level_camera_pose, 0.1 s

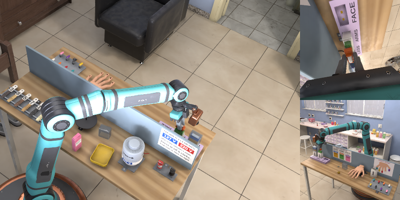R 338 1425 1098, 25 96 -16, 54 0 84, 21. Base. Camera 1583, 10 75 66, 99 -13 0
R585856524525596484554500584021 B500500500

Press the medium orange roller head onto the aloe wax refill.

R585859524525596484554500584012
